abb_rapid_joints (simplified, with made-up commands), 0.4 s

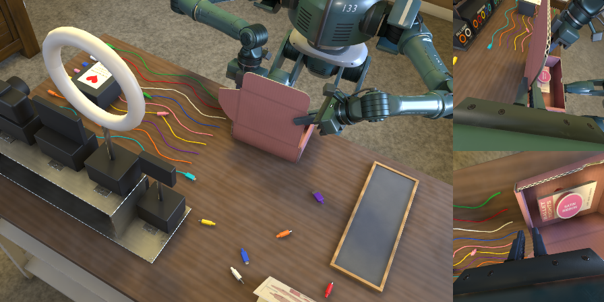R joints 95 39 -85 111 -97 89 -105, 463 -120 92, 26 4 -96, 4 100 5, 16. L joints 87 39 -71 83 -58 72 -49, 526 71 181, -1 -77 -64, -100 2 -1, 6. Torso joints 241. Base. Camera 1312 188 1007, -57 -23 -79, -44 89 6
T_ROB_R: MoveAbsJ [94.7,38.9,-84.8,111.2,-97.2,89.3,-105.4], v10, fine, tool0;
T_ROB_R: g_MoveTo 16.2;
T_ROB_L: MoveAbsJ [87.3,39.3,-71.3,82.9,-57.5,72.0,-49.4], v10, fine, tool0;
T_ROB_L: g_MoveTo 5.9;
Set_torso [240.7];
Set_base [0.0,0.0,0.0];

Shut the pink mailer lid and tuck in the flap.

T_ROB_R: MoveAbsJ [85.5,60.7,-71.3,107.4,-74.4,75.2,-118.3], v300, fine, tool0;
T_ROB_L: MoveAbsJ [87.2,39.4,-71.4,82.9,-57.5,72.0,-49.5], v10, fine, tool0;
T_ROB_L: g_MoveTo 0.0;
Set_base [-0.2,0.0,0.0];
